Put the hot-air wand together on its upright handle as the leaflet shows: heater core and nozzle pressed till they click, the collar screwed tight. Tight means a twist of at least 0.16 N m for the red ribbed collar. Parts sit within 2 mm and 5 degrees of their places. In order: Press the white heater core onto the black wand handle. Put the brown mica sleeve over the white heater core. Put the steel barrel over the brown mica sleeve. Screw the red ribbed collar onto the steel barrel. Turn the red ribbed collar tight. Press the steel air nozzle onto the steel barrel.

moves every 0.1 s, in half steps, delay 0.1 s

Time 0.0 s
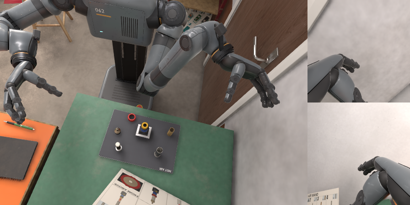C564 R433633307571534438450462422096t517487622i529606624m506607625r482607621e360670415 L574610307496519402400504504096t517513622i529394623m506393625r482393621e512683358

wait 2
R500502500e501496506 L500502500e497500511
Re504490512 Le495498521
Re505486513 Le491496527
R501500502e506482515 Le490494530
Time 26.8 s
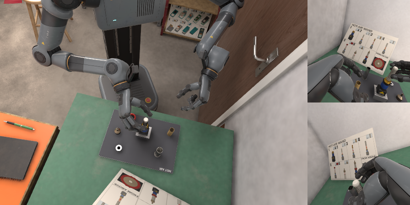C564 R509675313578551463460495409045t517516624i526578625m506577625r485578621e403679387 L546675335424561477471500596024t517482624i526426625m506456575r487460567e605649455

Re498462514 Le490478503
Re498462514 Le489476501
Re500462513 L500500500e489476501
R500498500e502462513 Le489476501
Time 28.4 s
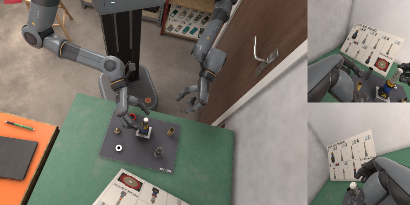C564 R505673314578551464460495408045t517516624i526578625m506577625r485578621e400660395 L546678332425560472463497593022t517481623i526427625m506456575r487460567e596643456

R424492532505492504500e419442530 L493532474507468505500
R415504537505486506500e408424536 L493532472507468505500
R412512538506482508500e410408539 L493532472507468505500
R414512537506482508500e423402542 L494532471507468505500
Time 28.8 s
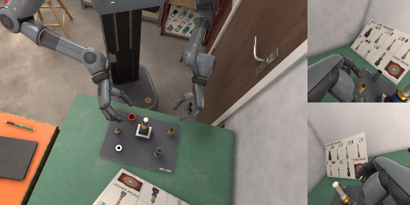C564 R488672322578556472468497405045t517516624i526578625m506577625r485578621e384648401 L544685326431559459443490582022t517480624i526428625m506456575r487460567e579658455

R425512534506486508500e441412539 L494532471508468507500
R439510529504488507500e459426534 L493532474508470507500
R455508521503490505500 L495528478506474504500
R469506514502494504500 L495520482504478503500
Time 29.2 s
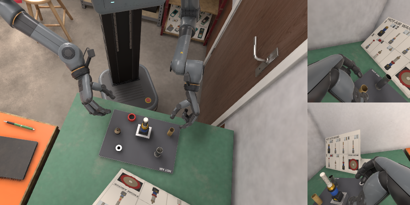C564 R472675329577561482478499402045t517516624i526578625m506577625r485578621e370628409 L543692319438558448427482566022t517480624i526428625m506456575r487460567e560667451

R485504506501496502500 L497512490
L498504496501496502500
hold
hold
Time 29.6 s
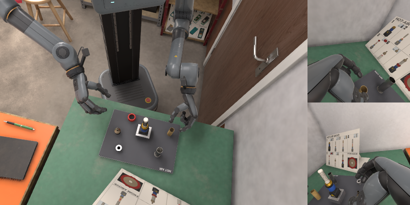C564 R469675330577562485481499402045t517516624i526578625m506577625r485578621e368624412 L543694317441558444423480560022t517480624i526428625m506456575r487460567e552669449

L495510496
L490522489
L487528488e507500487
L488530490e519498488
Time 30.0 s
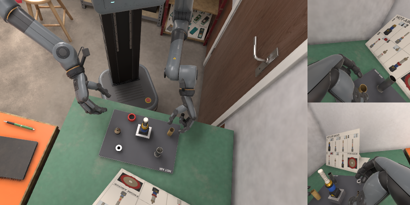C564 R469675330577562485481499402045t517516624i526578625m506577625r485578621e368624412 L542697316441558444423480560022t517480624i526428625m506456575r487460567e551669448

L495528494e510498493
L496522497
L497512499
R498500501
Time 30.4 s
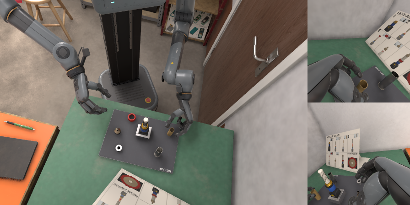C564 R470675330577562485481499402045t517516624i526578625m506577625r485578621e368624412 L540702315441558444423480560022t517480624i526428625m506456575r487460567e553669447

hold
hold
Lt500497500i500501501
Lt500495500i500503501
Lt500495500i500504500
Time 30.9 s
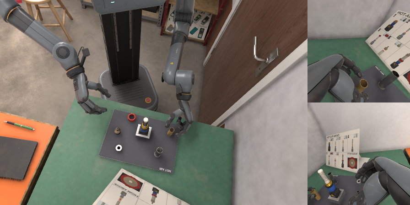C564 R469675330577562485481499402045t517516624i526578625m506577625r485578621e368624412 L540702315441558444423480560021t517480624i526428625m506456575r487460567e552669446

Lt500495500i500507500
Lt500495500i500507500
Lt500495500
Lt499496500i499507500
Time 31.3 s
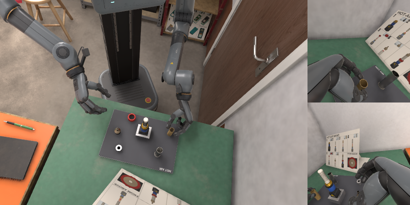C564 R469675330577562485481499402045t517516624i526578625m506577625r485578621e368624412 L540702315441558444423480560012t517473624i525434625m506456575r487460567e552669446

Lt499495500i499507500
Lt500497499i500504499
Lt502491498i500507497m500500498r500500498
Lt502486496i499512495m500500497r500500497
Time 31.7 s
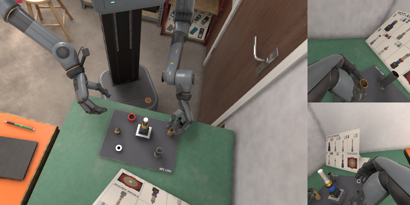C564 R469675330577562485481499402045t517516624i526578625m506577625r485578621e368624412 L540702315441558444423480560007t516471624i525439626m506456575r487460567e552669446

Lt503485495i499514494m500500497r500500497
L500498500t503484495i499515494m500500497r500500497
L500486500m500500497r500500497
L500470500m500500497r500500497
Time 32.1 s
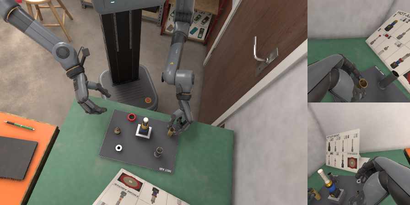C564 R469675330577562485481499402045t517516624i526578625m506577625r485578621e368624412 L540702315441558444423480560005t516469623i525439625m506456571r487460563e553669447

L497458499m500500497r500500497
L490450498
L475436499m500500497r500499497
L462424499500502500500e498502487
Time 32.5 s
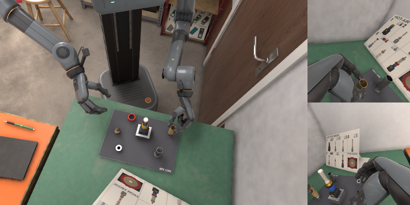C564 R469675330577562485481499402045t517516624i526578625m506577625r485578621e368624412 L539694315441558444422480560005t516469623i525439625m506456568r487460560e553669446

L454414501i499515495m500500497r500499498e502500479
L451410500500502500500e518496469
L448406500e516496460
L449408501500502500500t504485496m500499498r500499499e504498455
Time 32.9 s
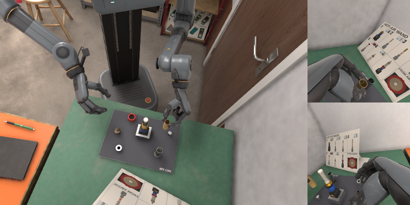C564 R469675330577562485481499402045t517516624i526578625m506577625r485578621e368624412 L530676314441558444423480561005t516469623i525439625m506456565r487458557e554668442

L449412501500504500500e515492445
L449422501e512490444
L451448500500506500500e500494457
L455476500500508500500e502494470
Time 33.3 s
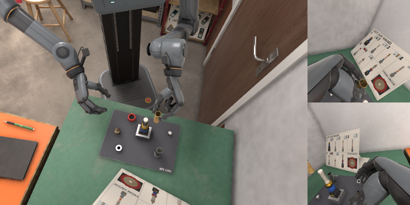C564 R469675330577562485481499402045t517516624i526578625m506577625r485578621e368624412 L519657314440558445424481562006t516469623i525439625m506455563r486458557e556667431

L466500499e513494482
L479514499e514494493
L489512501e509498500
L498504501
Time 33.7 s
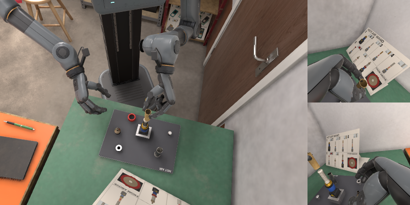C564 R469675330577562485481499402045t517516624i526578625m506577625r485578621e368624412 L511656314439559447426481564006t516469623i525439625m506455563r486457557e558666427

hold
hold
L500504500504500503500
L500506500506500504500
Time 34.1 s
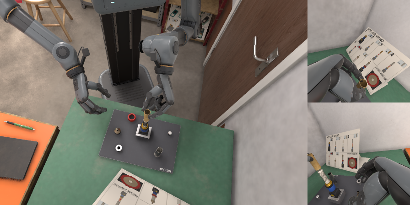C564 R469675330577562485481499402045t517516624i526578625m506577625r485578621e368624412 L511656314438558447426480564006t516469623i525439625m506455563r486457557e559666427

L500508500t505485496i499516494
L502510499
L502512499
L500512500
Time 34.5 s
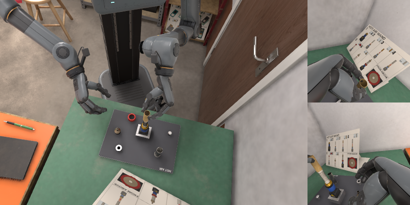C564 R469675330577562485481499402045t517516624i526578625m506577625r485578621e368624412 L511658314438559449426478564006t517470624i525439625m506455563r486457557e558666427

L500520500
L501528502
L501534502
L500536500
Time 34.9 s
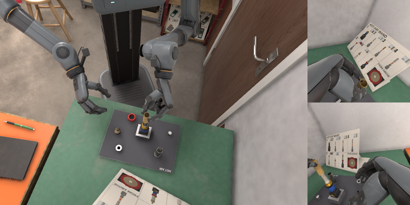C564 R469675330577562485481499402045t517516624i526578625m506577625r485578621e368624412 L511663314438559449426478564006t517470624i525439625m506455563r486457557e558667429

L498536501
L498534501e504500512
L500528500
L502524499
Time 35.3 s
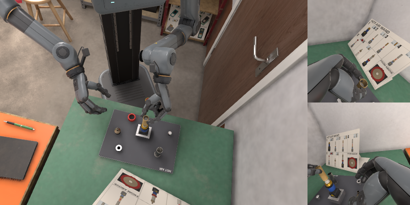C564 R469675330577562485481499402045t517516624i526578625m506577625r485578621e368624412 L511671314438559448426478564006t517470624i525439625m506455563r486457557e558667432

L500520500
L501518502
hold
L500502500
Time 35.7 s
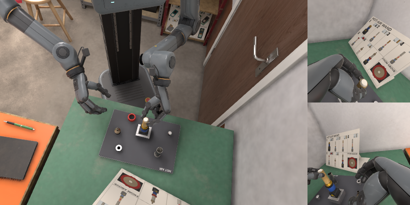C564 R469675330577562485481499402045t517516624i526578625m506577625r485578621e368624412 L511675315438559448426478564006t517470624i525439625m506455563r486457557e558667434

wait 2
Lt502492498i499508497
Lt499500500i500501500
Lt500501500i500499500
Lt500501500i500498500
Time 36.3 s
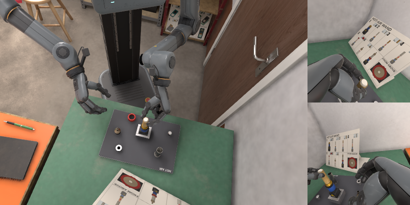C564 R469675330577562485481499402045t517516624i526578625m506577625r485578621e368624412 L511675315438559448426478564007t517471624i525439625m506455563r486457557e558667434

Lt500502500i500498500
Lt500502500i500497500
Lt501508500i501492500m500501504r500501504
Lt500509500i501490500m500500506r500502506
Lm500500506r500502507
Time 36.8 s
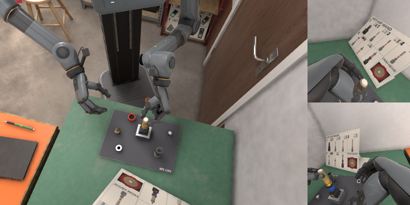C564 R469675330577562485481499402045t517516624i526578625m506577625r485578621e368624412 L511675315438559449426478564013t517475624i525434625m506455564r487458557e558667434

Lm500500506r500501505
Lm500500505r500500504
Lm500501505
hold
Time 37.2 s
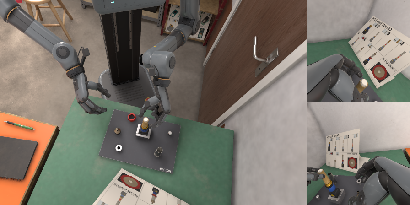C564 R469675330577562485481499402045t517516624i526578625m506577625r485578621e368624412 L511675314438559448426478564024t517482624i526426625m506456572r487460565e558667434

Lr500500501
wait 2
L505496506
L513488516
L528486519
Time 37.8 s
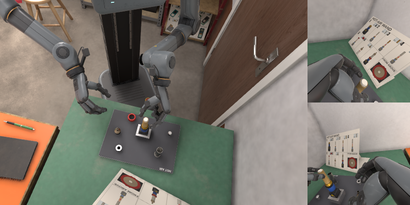C564 R469675330577562485481499402045t517516624i526578625m506577625r485578621e368624412 L511675315438559448426478564024t517482624i526426625m506456575r487460567e558667434

L547492517498502501500
L558510499e540490520
L563534470496502502500e538488501
L554552443495504503500
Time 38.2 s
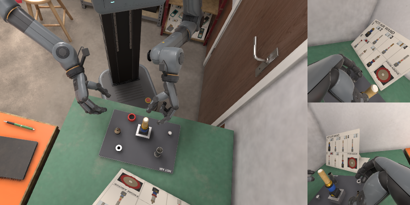C564 R469675330577562485481499402045t517516624i526578625m506577625r485578621e368624412 L520674318437558448427478565024t517482624i526426625m506456575r487460567e564666439

L537554427494504501500
L520548425496502500500
L507540431496502502500
L501530445
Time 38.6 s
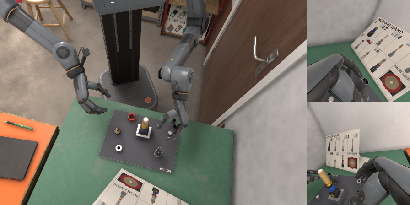C564 R469675330577562485481499402045t517516624i526578625m506577625r485578621e368624412 L529684304435556448429480567024t517482624i526426625m506456575r487460567e566664432

L500522460497500499500e492494466
L501514475497500499500
hold
hold
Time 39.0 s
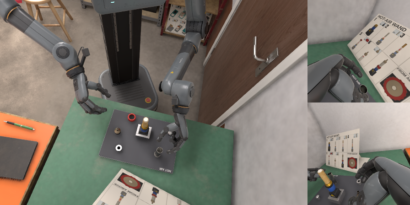C564 R469675330577562485481499402045t517516624i526578625m506577625r485578621e368624412 L530690294434554448430481568024t517482624i526426625m506456575r487460567e565663424

L498498501
hold
L496506497
L493518495
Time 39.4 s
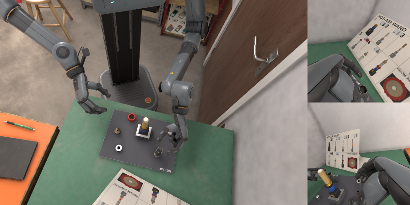C564 R469675330577562485481499402045t517516624i526578625m506577625r485578621e368624412 L530690294434554448429481568024t517482624i526426625m506456575r487460567e565663424

L489528492
L487534491
L489534492
L494530496
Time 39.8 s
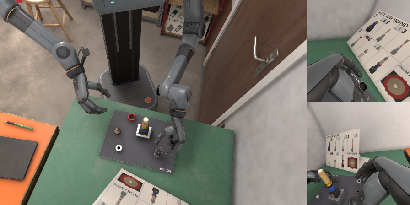C564 R469675330577562485481499402045t517516624i526578625m506577625r485578621e368624412 L527695293434554448430481568024t517482624i526426625m506456575r487460567e561664422

L497520499
hold
hold
L500500500
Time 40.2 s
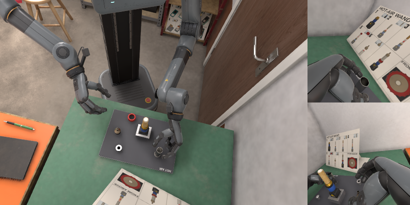C564 R469675330577562485481499402045t517516624i526578625m506577625r485578621e368624412 L526700292434554447429481568024t517482624i526426625m506456575r487460567e559665422

hold
Lt500494500i499506500
hold
Lt500494500i499507500
Lt500495500i499507500
Lt500495500i499507500
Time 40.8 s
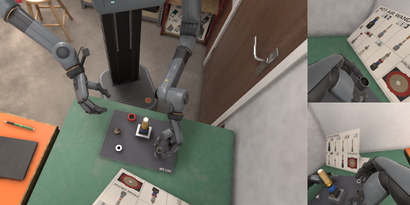C564 R469675330577562485481499402045t517516624i526578625m506577625r485578621e368624412 L526700292434554447429481568014t517476624i525433625m506456575r487460567e559665422

Lt500495500i499507500
Lt500499499i500503499
Lt501494498i499508497m500500499r500500499
Lt502487497i499513495m500500497r500500497
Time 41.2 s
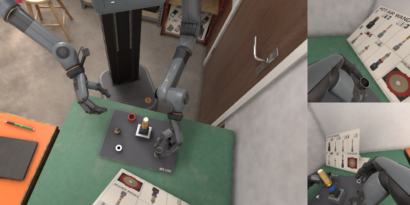C564 R469675330577562485481499402045t517516624i526578625m506577625r485578621e368624412 L526700292434554447429481568010t516474624i525438626m506456575r487460567e559665422

Lt502483495i499516494
L500492500m500500497r500500497
L500478500i499516494m500500497r500500497
L500464500t504485496m500500497r500500497
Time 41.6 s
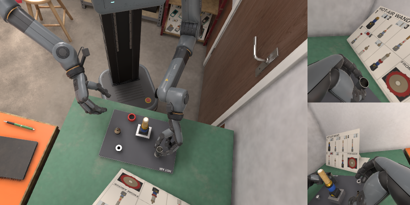C564 R469675330577562485481499402045t517516624i526578625m506577625r485578621e368624412 L527699292435554448429481568008t515472623i525439625m506456571r487460563e559665422

L499458503m500500497r500500497
L494448510e520496503
L488434520497502499500m500500497r500499497e522496509
L481422528496504497500e521498514
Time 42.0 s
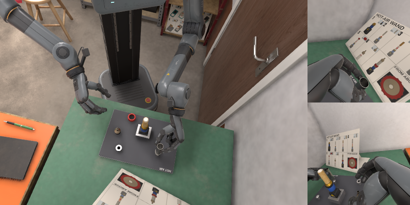C564 R469675330577562485481499402045t517516624i526578625m506577625r485578621e368624412 L526688293435554447429481568008t515472623i525439625m506456568r487459560e562664422

L478412536495506496500m500500497r500499498e520498512
L474406538495506496500e518496509
L474406538496506497500m500499498r500499499e515494503
L474406538496506497500e513494498
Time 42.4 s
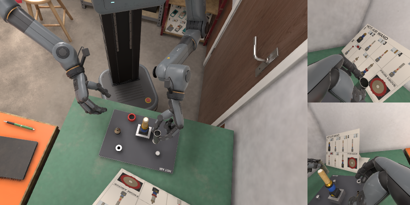C564 R469675330577562485481499402045t517516624i526578625m506577625r485578621e368624412 L520669301434555448431486571008t515472623i525439625m506456565r487458557e566663425

L475406540495506496500e512494492
L474416540493508495500e510494493
L472432541492512493500
L474466538491514491500
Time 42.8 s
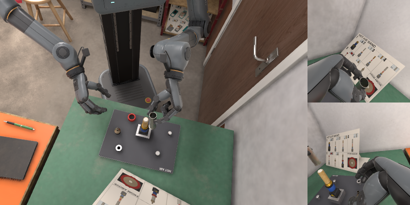C564 R469675330577562485481499402045t517516624i526578625m506577625r485578621e368624412 L515650310434555449435491575008t515472623i525439625m506455564r486458557e568662425

L481510528489514492500
L484532522490510494500
L489532517
L493520513t505485496
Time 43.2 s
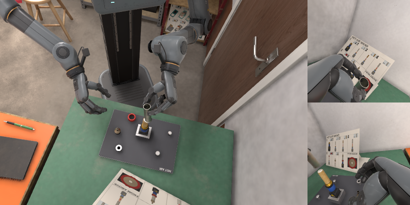C564 R469675330577562485481499402045t517516624i526578625m506577625r485578621e368624412 L510652316433555451441500581008t515472623i525439625m506455564r486458557e570663430

hold
hold
L500500500500502500500
hold
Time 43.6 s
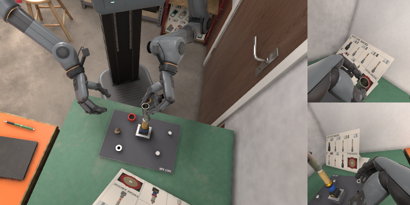C564 R469675330577562485481499402045t517516624i526578625m506577625r485578621e368624412 L510654317433555451441500581008t516472623i525439625m506455564r486458557e569663432

L500498500
L497500499
L497502499504498500500
L497506499
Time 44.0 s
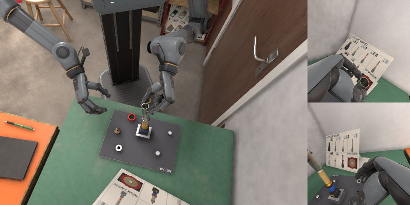C564 R469675330577562485481499402045t517516624i526578625m506577625r485578621e368624412 L509654317432556452442500581008t516472623i525439625m506455564r486458557e569663432

L497508499502500499500
L500510500
L501508502
L501506502
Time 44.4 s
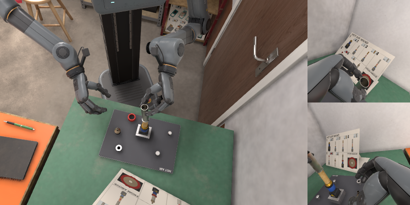C564 R469675330577562485481499402045t517516624i526578625m506577625r485578621e368624412 L509655316433557452441499581008t516472623i525439625m506455564r486458557e569663431

L500504500
L501502497e505498497
L503500496e506496495
L503500496e504498495
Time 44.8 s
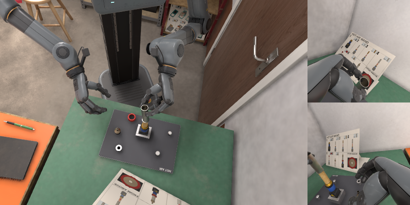C564 R469675330577562485481499402045t517516624i526578625m506577625r485578621e368624412 L509656316433557452441499581008t516472623i525439625m506455564r486458557e569663432

L503500496
L503502496503500501500
L504502495505500504500
L505502493508500507500
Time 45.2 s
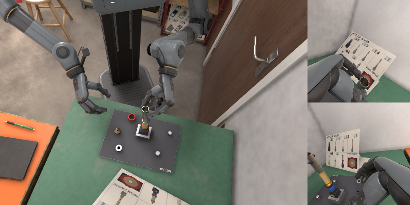C564 R469675330577562485481499402045t517516624i526578625m506577625r485578621e368624412 L510657315432557453441497581008t517472623i525439625m506455564r486458557e570663431

L505502493514500511500
L505504493517500511500
L505506493516500510500
L503512496513500507500
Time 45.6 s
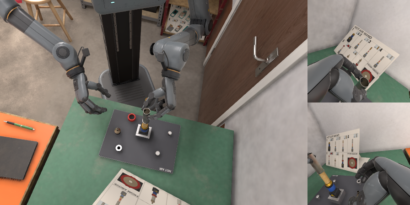C564 R469675330577562485481499402045t517516624i526578625m506577625r485578621e368624412 L511658314428556459442484580008t517472623i525439625m506455564r486458557e570662428

L500524500
L500534500
L500540500
L500540500
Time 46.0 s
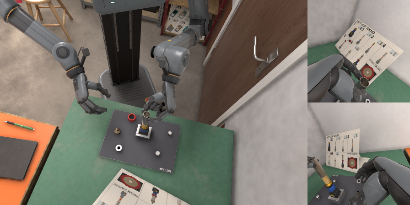C564 R469675330577562485481499402045t517516624i526578625m506577625r485578621e368624412 L511663314427556461442480579008t517472623i525439625m506455564r486458557e570663428

L501536502
L501528502e503500510
L500522500
L500514500
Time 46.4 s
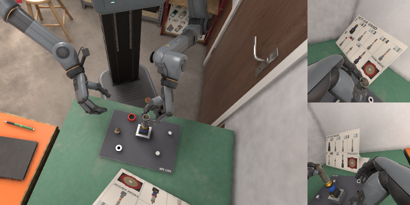C564 R469675330577562485481499402045t517516624i526578625m506577625r485578621e368624412 L511671314427556461442480579008t517472623i525439625m506455564r486458557e569663432

L500508500
hold
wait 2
Rt499497501i500504501m500496498r500499500
Rt499488501i501513501m500482488r501486494
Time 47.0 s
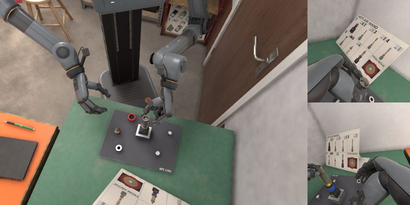C564 R469675330577562485481499402045t517516624i526578625m506577625r485578621e368624412 L511672314427556461442480579008t517472623i525439625m506455564r486458557e569663432

Rt500479500i502519501m500469470r502468476
Rt500476498i502522498m500473461r502466458
Rt501482497m500486468r501480456
Ri501507498r500494471
